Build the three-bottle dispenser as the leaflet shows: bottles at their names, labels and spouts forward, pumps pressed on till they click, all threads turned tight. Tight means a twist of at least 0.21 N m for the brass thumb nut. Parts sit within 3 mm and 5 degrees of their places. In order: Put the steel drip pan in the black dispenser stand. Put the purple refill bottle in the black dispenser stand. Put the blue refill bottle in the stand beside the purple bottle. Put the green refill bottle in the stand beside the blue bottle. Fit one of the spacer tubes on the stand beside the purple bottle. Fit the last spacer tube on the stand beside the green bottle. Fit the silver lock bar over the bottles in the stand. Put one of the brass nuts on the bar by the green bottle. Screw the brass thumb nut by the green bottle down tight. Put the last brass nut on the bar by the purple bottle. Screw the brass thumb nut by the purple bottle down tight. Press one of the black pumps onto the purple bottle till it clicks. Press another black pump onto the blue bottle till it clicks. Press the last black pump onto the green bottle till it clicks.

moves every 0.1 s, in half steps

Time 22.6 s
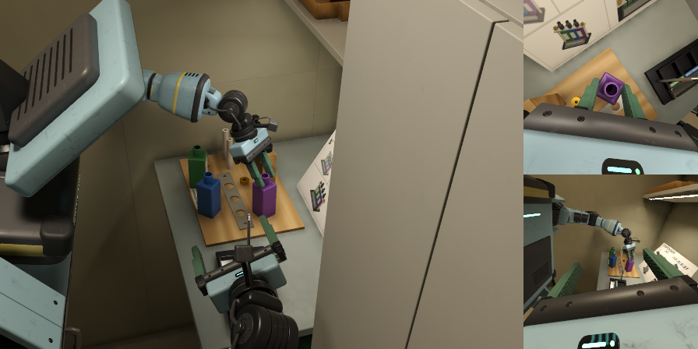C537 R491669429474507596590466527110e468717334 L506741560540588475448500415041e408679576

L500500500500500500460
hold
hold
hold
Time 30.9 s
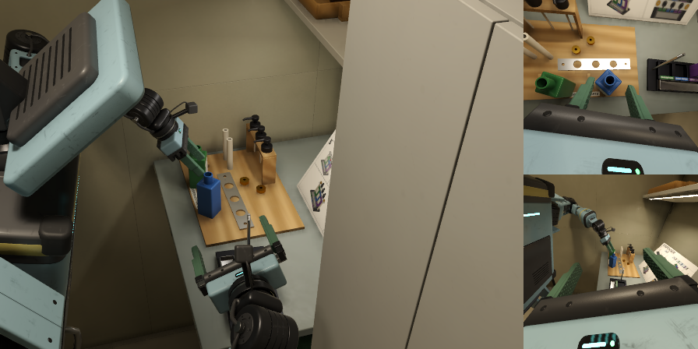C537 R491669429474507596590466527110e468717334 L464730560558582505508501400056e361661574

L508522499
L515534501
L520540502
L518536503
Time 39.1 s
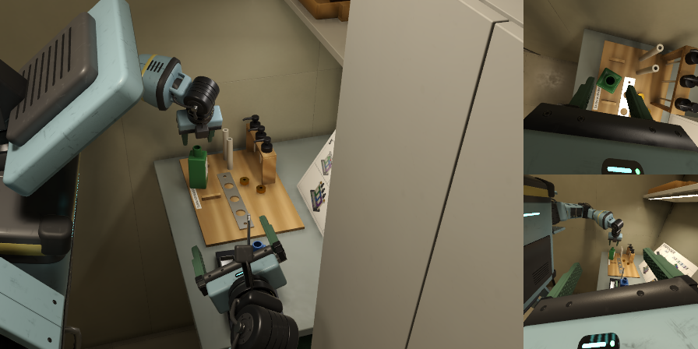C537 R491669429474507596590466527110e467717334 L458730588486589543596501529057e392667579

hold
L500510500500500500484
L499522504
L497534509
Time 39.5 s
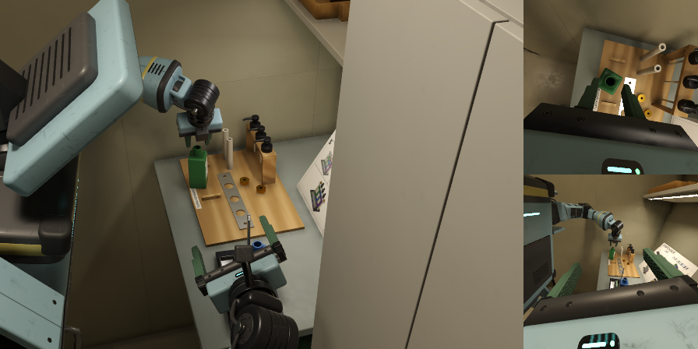C537 R491669429474507596590466527110e467717334 L458732588486589543596501529041e392667579

L497542511
L497538509
L497528509
L498518507
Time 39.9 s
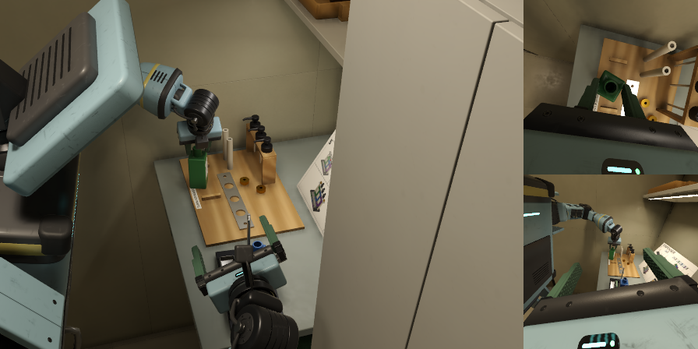C537 R491669429474507596590466527110e467717334 L457740591486589544596501529041e392669579

L499512503
hold
L501500502
L501500502500500500460
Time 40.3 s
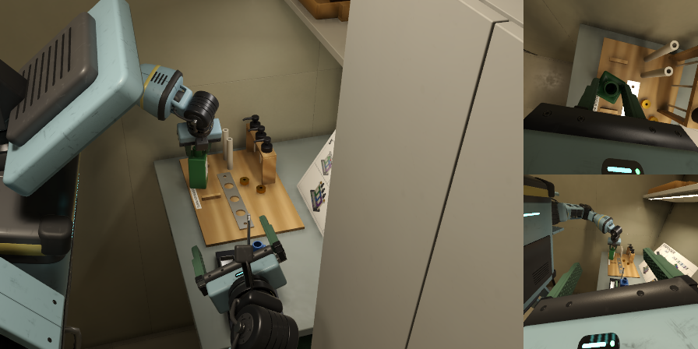C537 R491669429474507596590466527110e467717334 L457741591486589544596501529041e393669579

L500500500
hold
hold
hold
hold
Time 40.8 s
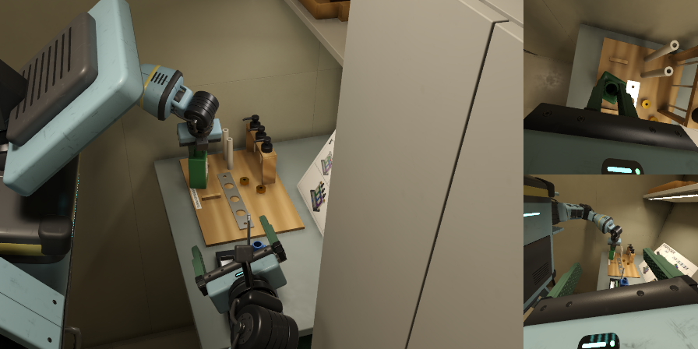C537 R491669429474507596590466527110e467717334 L457741591486589544596501528023e393669579

L500490500
L501478497500504500500
L508464487500514500500
L513450477500524500500
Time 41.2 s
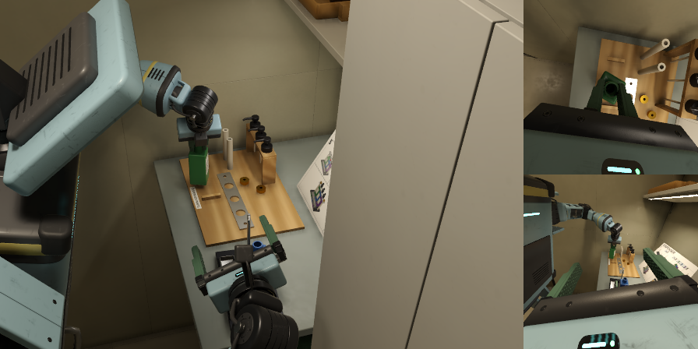C537 R491669429474507596590466527110e467717334 L458737590488589544597501524023e391668579

L522436465500538500500
L529428455500550500500
L533426447500558500500
L534424444500562500500
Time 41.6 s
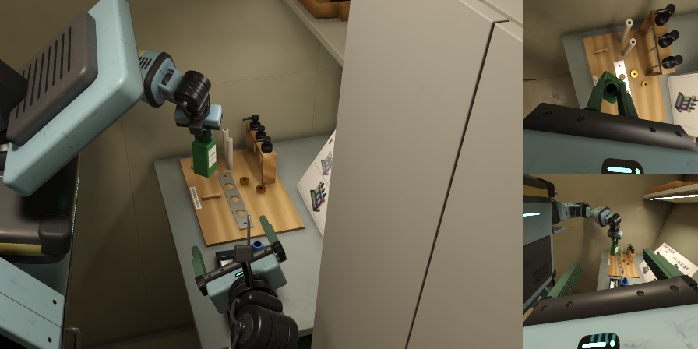C537 R491669429474507596590466527110e467717334 L465719579507589545598501482023e389667579

L536426442500562500500
L537428439500562500500
L537438439500562500500
L536450437500562500500
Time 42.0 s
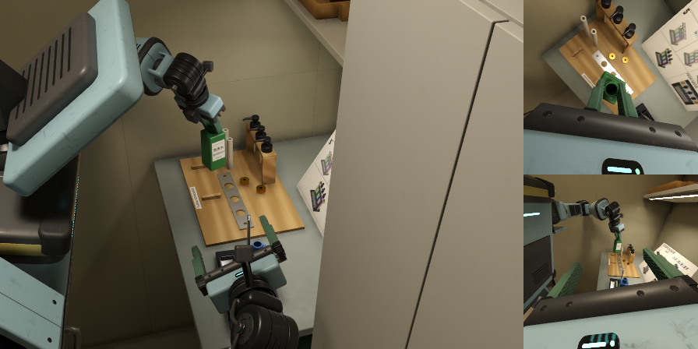C537 R491669429474507596590466527110e467717334 L473705566527589536579501439023e389664579

L534466438500564500500
L534480438500564500500e511488501
L534492436500562500500e511488501
L533496434499562498500
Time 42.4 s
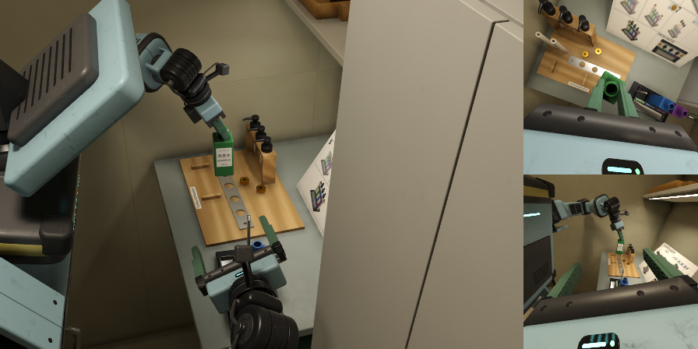C537 R491669429474507596590466527110e468717334 L481701551541589520541501409023e392662579

L531500435500564500500
L532500437500564500500
L531500435498562501500
L529500436498562501500
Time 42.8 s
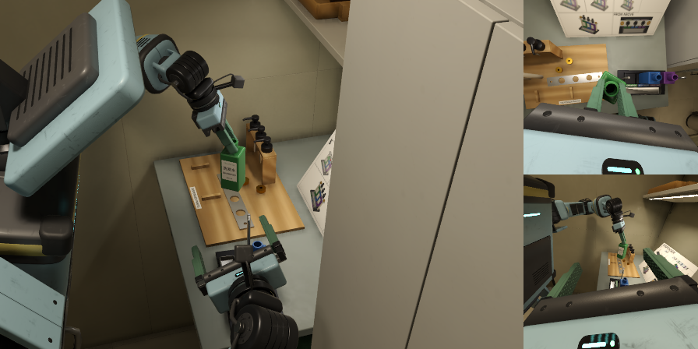C537 R491669429474507596590466527110e468717334 L487701537545589498494500400023e397661579

L527500436500564500500
L527500436500564500500e542486492
L527500436500562500500
L525500437499562498500
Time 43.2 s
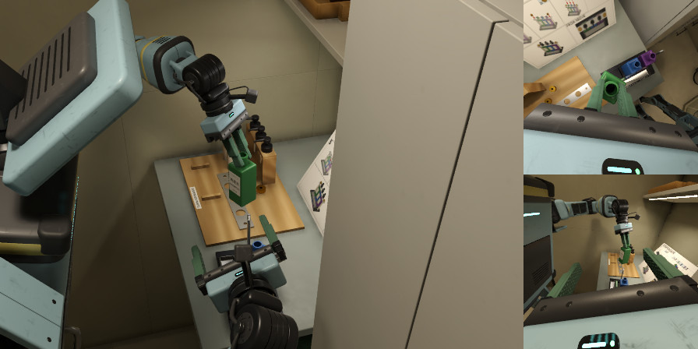C537 R491669429474507596590466527110e467717334 L494701523538589477449500414023e407659577

L524506437500562500500
L523508442500558500500
L518528454500548500500
L514550466500536500500
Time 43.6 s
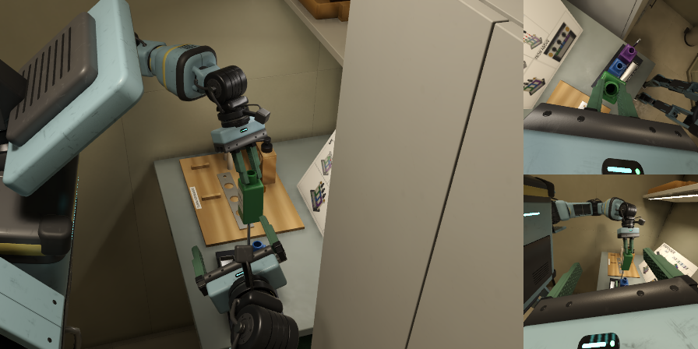C537 R491669429474507596590466527110e467717334 L498706511526589464419500441023e419660574

L508578479499522498500
L505596490499510498500e515528495
L501598497500504500500e509526497
L500586500
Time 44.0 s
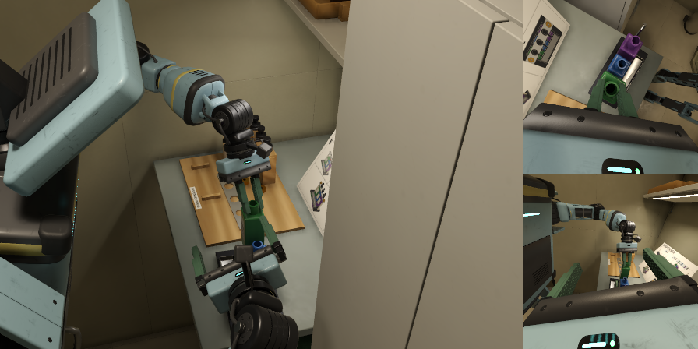C537 R491669429474507596590466527110e467717334 L499726509523589461414500448023e423666572

L500564500
L500540500
L498518501
L498506501
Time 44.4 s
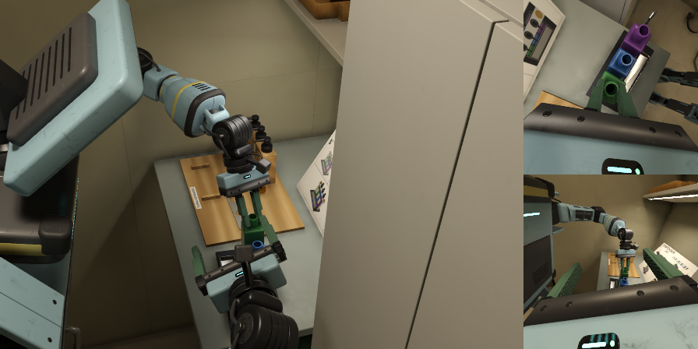C537 R491669429474507596590466527110e467717334 L499734509523589462415500448023e424669572

hold
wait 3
L500502500
L500506500
L499510498
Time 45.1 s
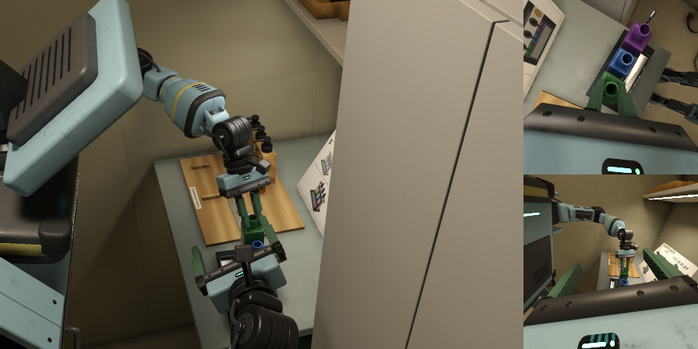C537 R491669429474507596590466527110e467717334 L499735509523589462415500448023e424670572

L501510497
L500512500
L500512500
L500512500
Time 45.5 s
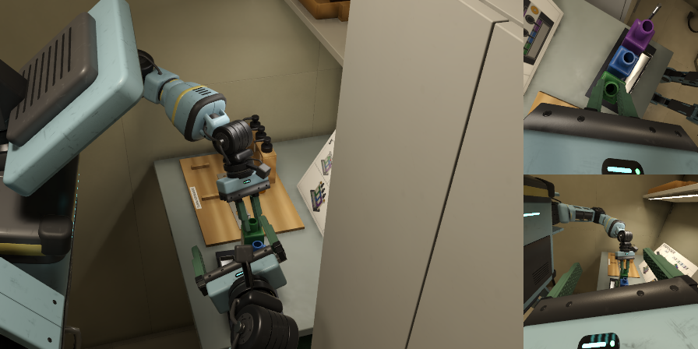C537 R491669429474507596590466527110e467717334 L499737509523589462415500448023e424671572

L500510500
L500510500
L500510500
L500510500
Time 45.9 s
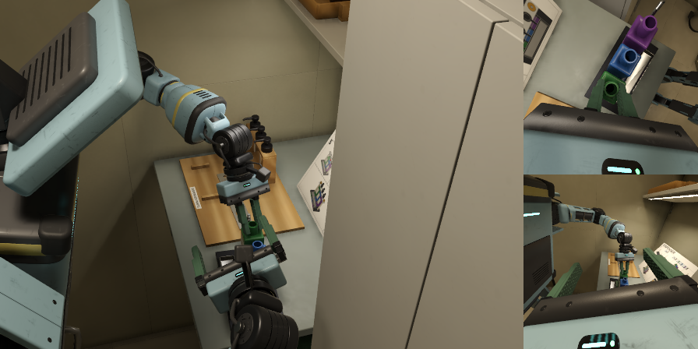C537 R491669429474507596590466527110e467717334 L499739509523589462415500448023e424672571

L500510500
L500508500
hold
hold
L500500500500500500512
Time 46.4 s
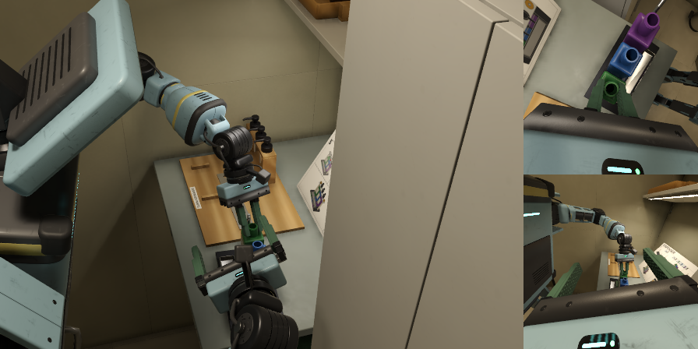C537 R491669429474507596590466527110e467717334 L499741509523589462415500448023e424672571

hold
hold
hold
L500498500
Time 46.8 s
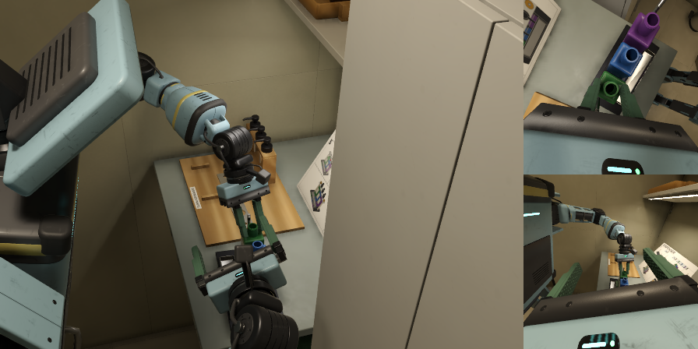C537 R491669429474507596590466527110e467717334 L499741509523589462415500448035e424672571

L499492503
L498482507
L494472515500498500500
L489466525500494500504
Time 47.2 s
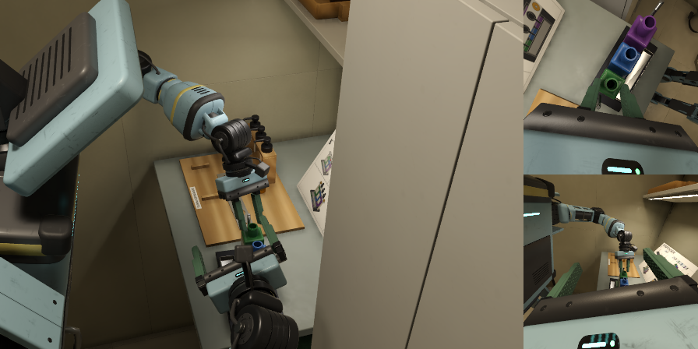C537 R491669429474507596590466527110e467717334 L498736511524589462415500447036e422671572

L487466542497484499500
L483472564497472497500
L482486584496462495500
L480498599494452496504
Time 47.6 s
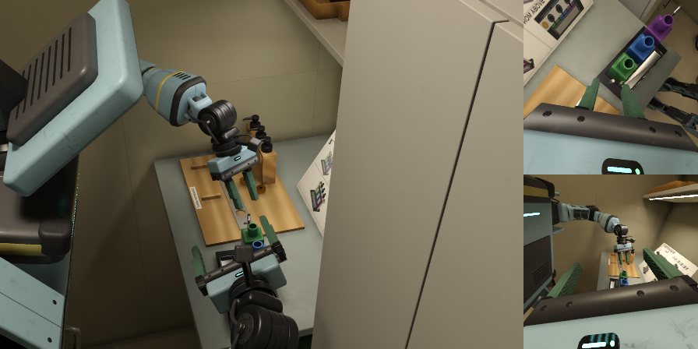C537 R491669429474507596590466527110e467717334 L494731527535588467430501428044e409669577

L479504608494446496500
L478506613496446493500
L476508613497444492500
L477508615497444492500
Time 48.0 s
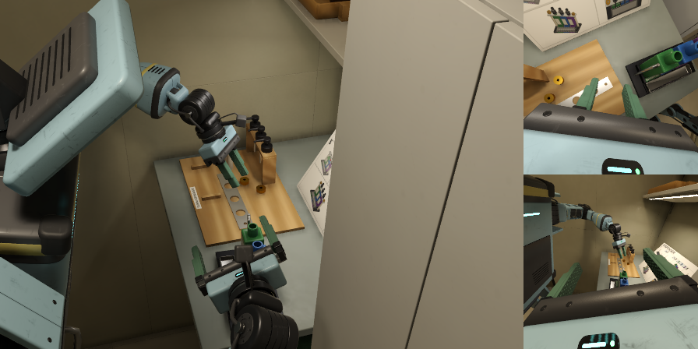C537 R491669429474507596590466527110e467717334 L489733552550585483466501406043e391669579

L477506615497444492500
L475506616499444492500
L475506616501444491500
L473508616500444494500
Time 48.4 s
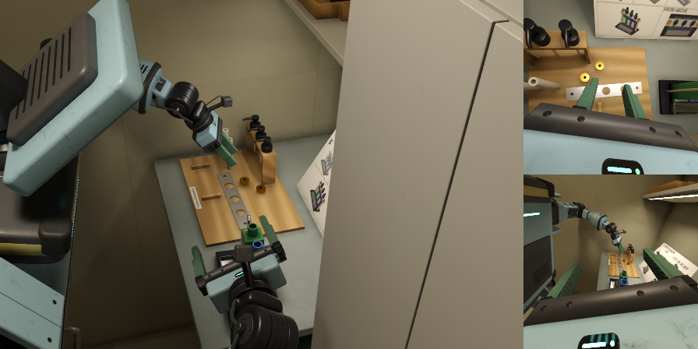C537 R491669429474507596590466527110e467717334 L483734577558581506509501400043e379668578

L474508618500446494500e475502494
L473506616502446493500e482504496
L475506603504450492500e489504497
Re496494499 L478500587504458492500
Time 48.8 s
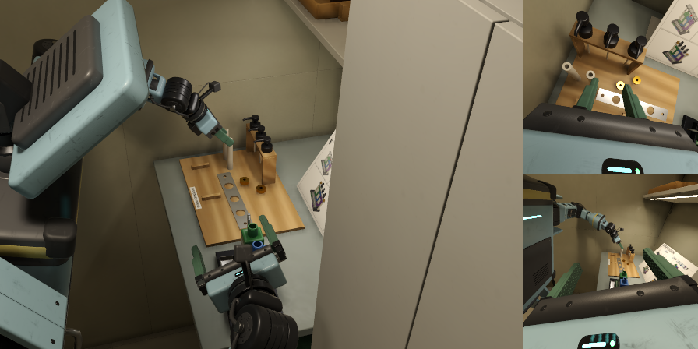C537 R491669429474507596590466527110e469718334 L478735601556578529546501411043e375668578

L482506561501470497500
L490502539502480499500
L494506519
hold
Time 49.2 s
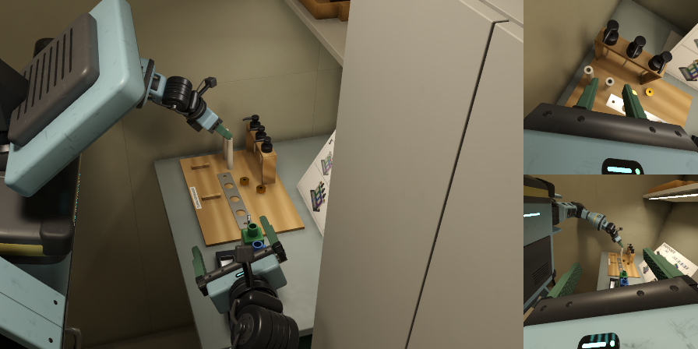C537 R491669429474507596590466527110e468717334 L475736609552577537556501417043e375668578

L500498500
hold
L502502499500500500489
L504510501
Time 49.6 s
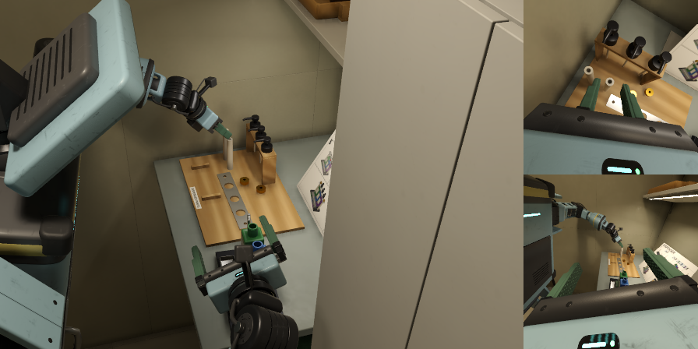C537 R491669429474507596590466527110e468717334 L476736609552577537556501417032e375668578

L508520504
L511532509
L516538510
L514534510
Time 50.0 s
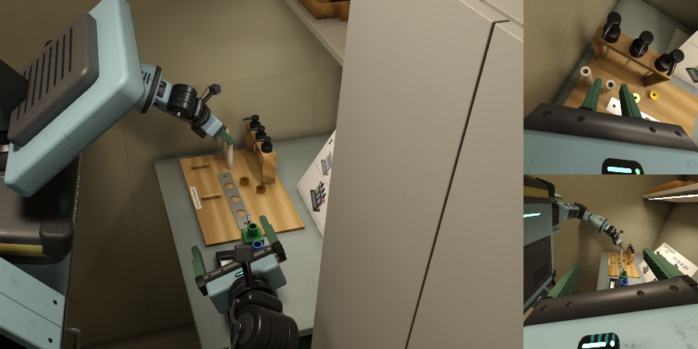C537 R491669429474507596590466527110e468717334 L478743611552577537556501417032e380669578

L511524509
L508516506
L505510503
hold
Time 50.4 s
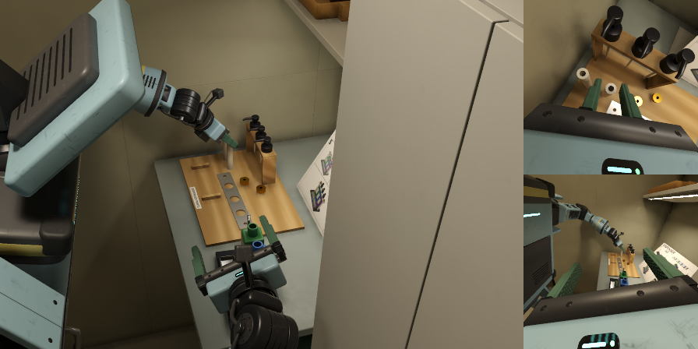C537 R491669429474507596590466527110e468717334 L480746612552577537556501417032e383670579

hold
L502500499500498500467
hold
L500500500
